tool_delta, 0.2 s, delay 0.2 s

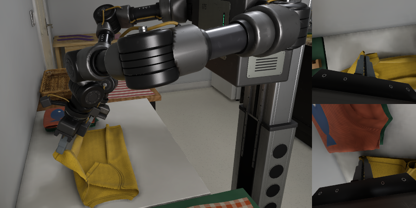R -299 547 1034, -51 85 -14, 81 53 23, 4. L -279 448 723, -46 89 6, 12 -1 99, 4. Base. Camera 574, -1 40 92, 100 2 0

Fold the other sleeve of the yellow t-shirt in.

R500500500500500500496 L516490528500494500502 B500500500
